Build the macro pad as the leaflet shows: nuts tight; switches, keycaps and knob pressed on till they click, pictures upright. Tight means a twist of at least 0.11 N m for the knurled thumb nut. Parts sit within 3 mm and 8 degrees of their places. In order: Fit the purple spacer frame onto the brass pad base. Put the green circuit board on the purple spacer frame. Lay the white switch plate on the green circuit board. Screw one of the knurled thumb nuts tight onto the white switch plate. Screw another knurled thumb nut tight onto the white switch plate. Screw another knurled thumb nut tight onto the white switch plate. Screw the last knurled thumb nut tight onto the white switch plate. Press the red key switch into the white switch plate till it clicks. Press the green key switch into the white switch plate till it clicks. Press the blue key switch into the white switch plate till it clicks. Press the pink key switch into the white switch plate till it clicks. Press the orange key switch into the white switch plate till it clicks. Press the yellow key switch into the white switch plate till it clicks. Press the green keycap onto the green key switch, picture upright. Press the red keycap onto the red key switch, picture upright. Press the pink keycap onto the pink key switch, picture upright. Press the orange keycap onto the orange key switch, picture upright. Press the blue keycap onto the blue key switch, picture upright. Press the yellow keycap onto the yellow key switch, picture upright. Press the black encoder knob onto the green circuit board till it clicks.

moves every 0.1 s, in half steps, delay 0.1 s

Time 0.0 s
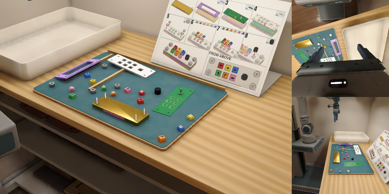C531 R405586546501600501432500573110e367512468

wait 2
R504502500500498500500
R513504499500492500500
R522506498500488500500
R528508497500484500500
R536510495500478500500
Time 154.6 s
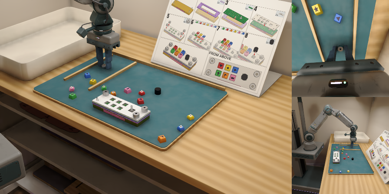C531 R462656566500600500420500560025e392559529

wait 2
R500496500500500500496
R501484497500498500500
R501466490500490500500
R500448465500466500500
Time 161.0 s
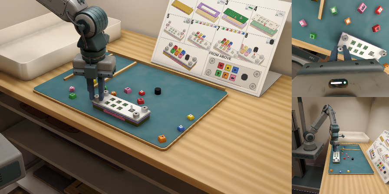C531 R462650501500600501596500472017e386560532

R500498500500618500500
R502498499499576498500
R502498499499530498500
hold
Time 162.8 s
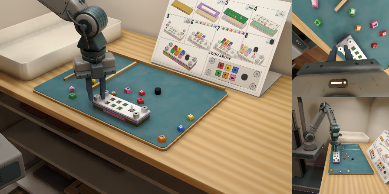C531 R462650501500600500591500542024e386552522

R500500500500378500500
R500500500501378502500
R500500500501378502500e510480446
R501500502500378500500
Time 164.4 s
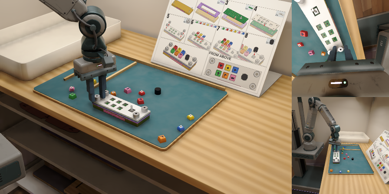C531 R463650501500600500425500434024e392540489

R498500501501386502500
R500500500501426502500
R500500500500470500500
hold
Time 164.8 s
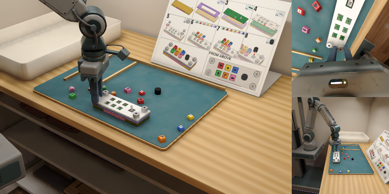C531 R463650501500600500480500402024e393540487

hold
R500500500500550500490
R500500500500600500500
R500500500500626500500
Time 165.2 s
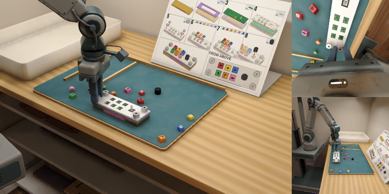C531 R463650501500600500460500408017e392540487

R500500500499628498500e495502519
R500500500499628498500
R500500500498628501496
R500500500500628500500
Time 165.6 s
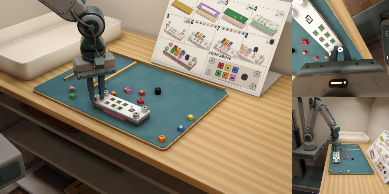C531 R463650501500600500404501473017e391540490

R500500500500628500500
R500500500499628498500
R500500500500628500500e492508530
R500500500500628500500
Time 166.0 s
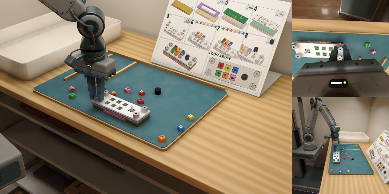C531 R463650501500600500419500559017e391541494

R500500500500628500500
R500500500498628501500
R502500499498628501500e492514549
R502500499499628498500
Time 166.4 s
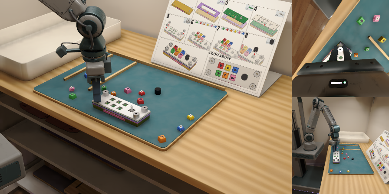C531 R463650501500600500496500600017e389543501

R502498499499628498500e488522563
R502498499499626498500
R502498499499626498500
R502498499499628498500e490544578
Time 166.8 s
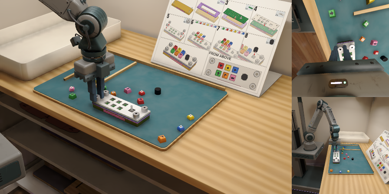C531 R463650502500600500575500566017e387547513

R502498499500628500500
R502498499499628498500
R502498499499628498500
R501498497499628498500
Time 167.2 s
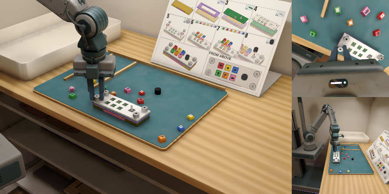C531 R462650502500600500598500482017e386557528

R502498499500628500500e507568570
R501498497500628500500
R502498499500620500500
R501498497499578498500
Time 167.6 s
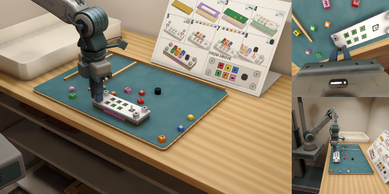C531 R462650502500600501548501412017e387570542

hold
hold
R501498497500500500500
R501498497500492500510
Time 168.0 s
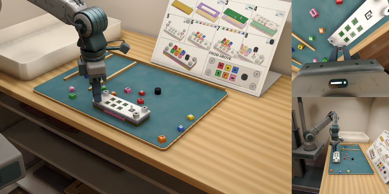C531 R462650502500600500526500403017e388575546

R501498497498450501507
R500500500498404501500
R500500500501376502500e492438447
R499500498501372502500
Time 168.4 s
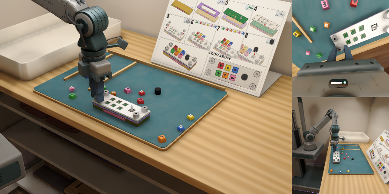C531 R463650502500600500564500423024e387570542

R499500498500372500500
R500500500500372500500
R500500500500372500500
R500500500500372500500
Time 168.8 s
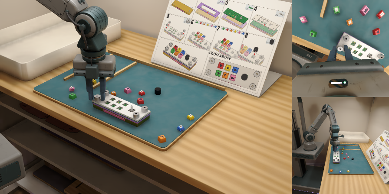C531 R463650501500600500600500503024e386557528

R498500501500372500500e505458430
R500500500500374500500
R500500500498374501500
R500500500501372502500
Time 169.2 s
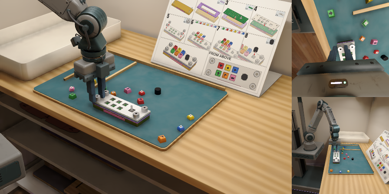C531 R463650501500600500560500580024e387548513

R500500500501372502500
R500500500500374500500e509484453
R500500500500374500500
R498500501500372500500
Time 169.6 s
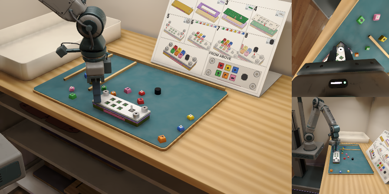C531 R463650501500600500476500597024e389543501

R500500500501372502500
R500500500500372500500
R500500500500372500500e506498483
R500500500500372500500
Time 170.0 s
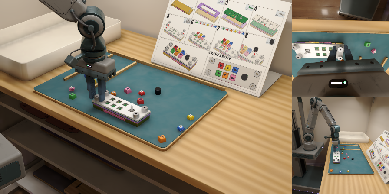C531 R463650501500600500409500541024e391541494

R498500501501374502500
R500500500501374502500
R500500500500372500500
R500500500500372500500
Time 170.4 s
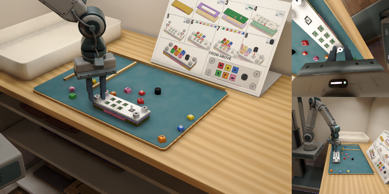C531 R463650501500600500411500455024e392541490

R500500500500372500500
R500500500501380502500
R500500500501422502500
R500500500500468500500
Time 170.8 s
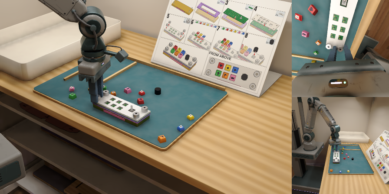C531 R463650501500600500475500403024e393540487

hold
hold
R502500499500552500490e496502509
R502498499500600500500
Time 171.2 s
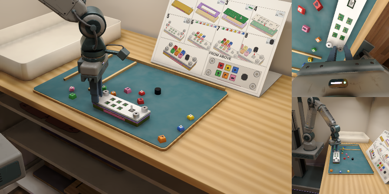C531 R463650501500600500479500402022e393540487

R500498500500626500500
R500498500500628500500
R500498500499628498496e494500517
R500498500499628498500
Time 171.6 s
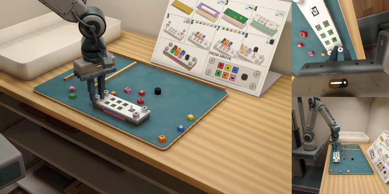C531 R463650501500600500412500453017e392541489

R500498500499628498500
R500498500500628500500
R502498499500628500500e494506525
R502498499500628500500
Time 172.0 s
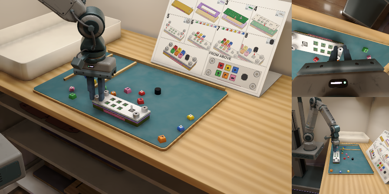C531 R463650501500600500408500539017e391541492

R502498499500628500500
R502498499500628500500
R502498499498628501500e491510540
R502498499497628499500
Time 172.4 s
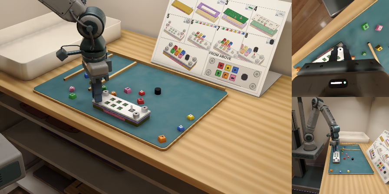C531 R463650501500600501473499596017e390542498

R502498499499628498500e487518554
R502498499499628498500
R501498497499628498500
R502498499499628498500e490534573
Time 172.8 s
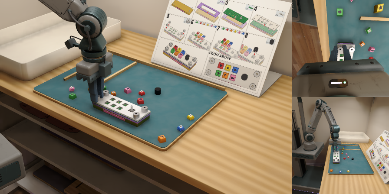C531 R463650501500600500559500581017e388546509

R501498497499628498500
R502498499500628500500
R502496499500628500500
R502496499499628498500e498560580
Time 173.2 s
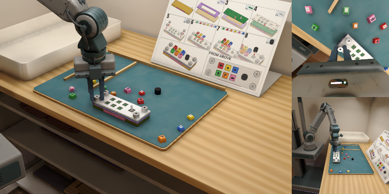C531 R463650501500600501600500504017e386553523

R502498499497628499500
R502498499499628498500
R501498497500628500500
R501498497500618500500
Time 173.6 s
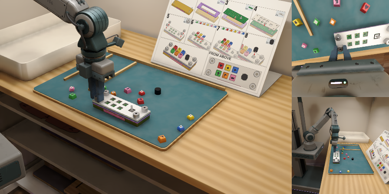C531 R463650502500600501566500425017e387566538

R501498497500578500500
R502498499499532498500
hold
hold
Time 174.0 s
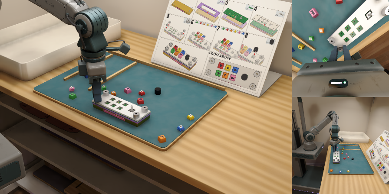C531 R462651502500600501525501403017e388574545

R501496497500450500510e497478483
R501496497500400500507
R501498497500372500500
R500502500498370501500
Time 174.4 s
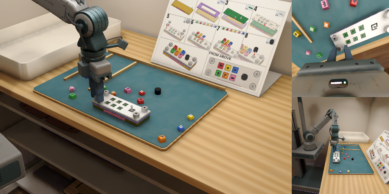C531 R463650501500600501564500423024e387569542

R500502500498372501500
R500500500500372500500
R499500498501372502500e500448426
R498500501501372502500
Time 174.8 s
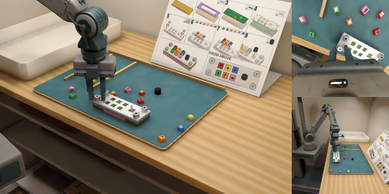C531 R463650501500600500600500503024e386556528

R500500500500374500500
R500498500500374500500
R500500500500372500500e510468434
R501500502501372502500
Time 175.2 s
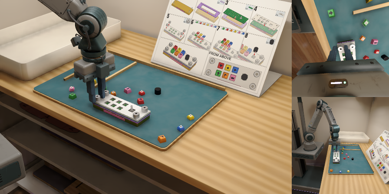C531 R463650501500600500560500580024e387547512

R500500500501374502500
R500500500500374500500
R500500500500372500500e507488461
R499500498500372500500
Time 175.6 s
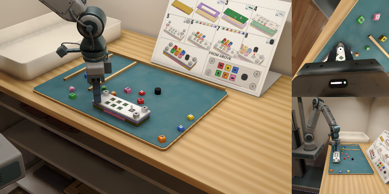C531 R463650501500600500476500597024e389543500

R500500500501372502500
R500500500501372502500
R500500500500372500500
R498500501500374500500e502498483
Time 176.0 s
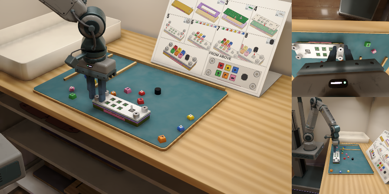C531 R463650501500600500409500541024e391541494

R497500499500374500500
R501500502501372502500
R502500499503372501500
R500500500503372501500
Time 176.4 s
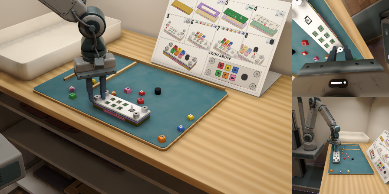C531 R463650501500600500411500455024e392541490

R497500499500372500500
R500500500500380500500
R500500500500422500500
hold
